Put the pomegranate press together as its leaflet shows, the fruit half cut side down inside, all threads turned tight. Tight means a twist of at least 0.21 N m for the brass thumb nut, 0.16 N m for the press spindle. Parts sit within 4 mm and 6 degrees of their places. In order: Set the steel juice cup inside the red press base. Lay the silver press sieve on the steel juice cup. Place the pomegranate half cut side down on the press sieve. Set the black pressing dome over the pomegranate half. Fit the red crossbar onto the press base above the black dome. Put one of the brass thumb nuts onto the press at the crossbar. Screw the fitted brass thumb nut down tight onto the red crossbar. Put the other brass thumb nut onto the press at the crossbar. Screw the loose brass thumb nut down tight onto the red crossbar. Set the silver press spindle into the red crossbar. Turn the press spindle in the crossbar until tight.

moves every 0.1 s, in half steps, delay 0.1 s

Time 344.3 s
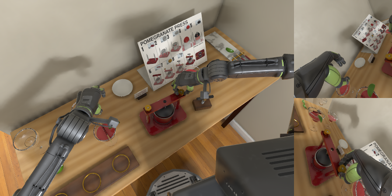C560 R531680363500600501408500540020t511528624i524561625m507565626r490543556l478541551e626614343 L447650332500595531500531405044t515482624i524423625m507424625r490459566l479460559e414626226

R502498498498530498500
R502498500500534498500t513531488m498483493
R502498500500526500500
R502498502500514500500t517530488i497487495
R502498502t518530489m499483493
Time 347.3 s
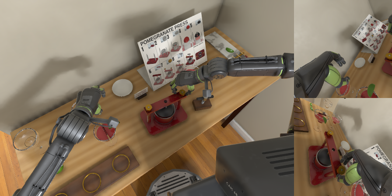C560 R531680363500600500403500525039t515519624i524574625m506574625r490540566l478540560e626615344 L447650332500595531500531405044t515482624i524423625m507424625r490459566l479460559e414625226

R502498498500458500500
R502498498500472500500
hold
hold
hold
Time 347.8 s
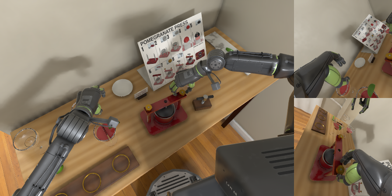C560 R531680363500600500400500492039t515519624i524574625m506574625r490540566l478540560e625621345 L447650332500595531500531405044t515482624i524423625m507424625r490459566l479460559e414625226

R506500497
R508500497
R508500497
R506498497
hold
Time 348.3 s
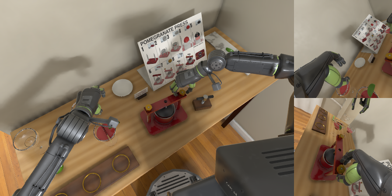C560 R532680363500600500400500492039t515519624i524574625m506574625r490540566l478540560e626621345 L447650332500595531500531405044t515482624i524423625m507424625r490459566l479460559e414625226

hold
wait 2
Rt500511500i500489500m500488500
R504498497
Rt500511500i500489500m500490500
Rt500497500i500498500m500499500
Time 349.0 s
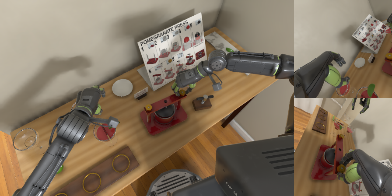C560 R532680363500600500400500493024t515526625i524565625m506565626r490540566l478540560e626621345 L447650332500595531500531405044t515482624i524423625m507424625r490459566l479460559e414625226

Rt502516495i498493498m500492496r500500499l501500499
Rt504533487i497485494m499484492r500500497l501500497
Rt506545478i497479491m499479489
Rt506543479r500500497
Rt507543479i496479492m499478489r500500497l501500498
Rl501501498
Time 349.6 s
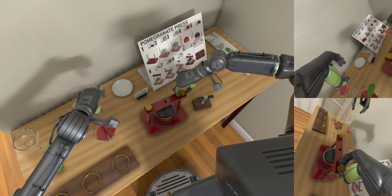C560 R533680363500600500400500492020t514528624i525563625m508564625r490540562l479540557e626621345 L447650332500595531500531405044t515482624i524423625m507424625r490459566l479460559e414625226

Rr500500497l500500498
R503498495t506541480i497480492m493479490r500500497l500500498
Rt505538483i498482493m494481491l500500498
Rt506536485i498483494m497482492r500501498l500501498
R500498500500508500500t507534486i497484494m502483492l500501498e502488498
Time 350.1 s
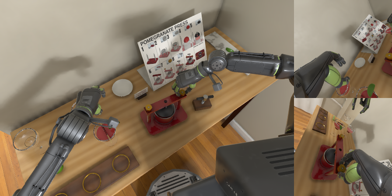C560 R533680363500600500400500492020t514528624i525563625m504564625r490540559l479540553e626621345 L447650331500595531500531405044t515482624i524423625m507424625r490459566l479460559e414625226

R500498500500520500500t506533486i497485494r500501498
R502498498500528500500t506532487i497486495m499483493r499501499l500501499
R502498498500532500500l500501499
R502498500500526502500t509531488r499502499
Ri497487496m499482492
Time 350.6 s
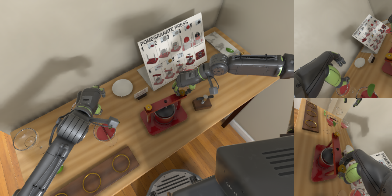C560 R532680363500600500401500513020t514528624i525562625m506565626r490541557l478542551e627617344 L447650331500595531500531405044t515482624i524423625m507424625r490459566l479460559e414625226

R502498502500504500500
Rt507532487i497487495m500482491
hold
Rt507540481i496481492m499478489
Rt507542479i496480492m498477488
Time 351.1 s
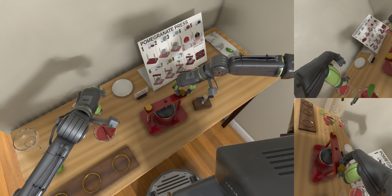C560 R532680363500600500401500516020t516528624i525562625m507564625r490543556l478542551e627616343 L447650332500595531500531405044t515482624i524423625m507424625r490459566l479460559e414625226

R502498498500504500500t507543479
R500498498500510500500i495480491m501479489
R501498494500514500500
R501498492500514500500
R501498494500514500500
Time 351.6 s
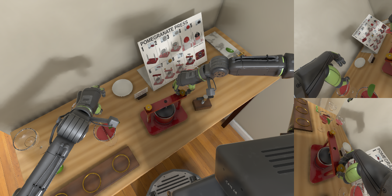C560 R532680364500600501403500524020t517527624i526562625m510563625r490543556l478542551e627615343 L447650332500595531500531405044t515482624i524423625m507424625r490459566l479460559e414625226

R501498496498514500500e496486499
R501498496498514500500
R502498498500516500500
R502498498500512502500t509544477i495481492
hold
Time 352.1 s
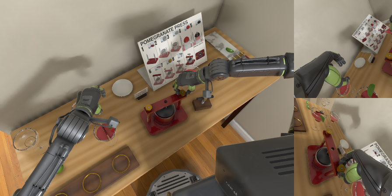C560 R532680363500600500407500537020t514527624i526562625m510563625r490543556l478542551e627612343 L447650332500595531500531405044t515482624i524423625m507424625r490459566l479460559e414625226

R500498500500502500500
Rm495477488
hold
R502498500500504500500
R502498502500510500500t512543478m502480490
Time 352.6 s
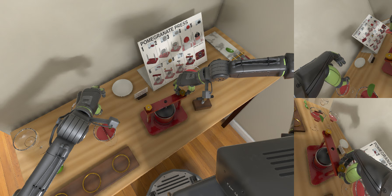C560 R533680363500600500408500538018t513528624i525562625m502561624r490543556l478542551e626612343 L447650331500595531500531405044t515482624i524423625m507424625r490459566l479460559e414625226

R500498500500514500500i495478491m503483491
R500498498500510500500
R499498492500506500500
R499498492500506500500i493476490m500485493
R497498494500506500500
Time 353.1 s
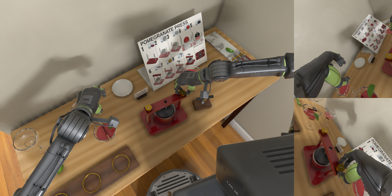C560 R533680364500600500411500546017t515529624i527564625m504558623r490543556l478542551e626612342 L447650332500595530500530405044t515482624i524423625m507424625r490459566l479460559e414625226

R497498494500506500500
R499498496500508500500
R499498496500512500500
R499498496500514500500
R499498496500510500500
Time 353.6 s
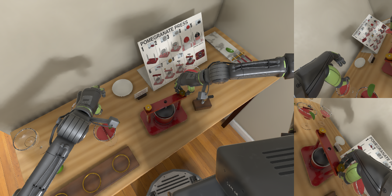C560 R533680364500600500415500553017t513529624i523565625m503558624r490543556l478542551e626611343 L447650332500595531500531405044t515482624i524423625m507424625r490459566l479460559e414625226

R499498496500508500500
R499498496500506500500i497474489m502486493
R499498496500506500500
R500498498500506500500
R497496494500498500500m502492496
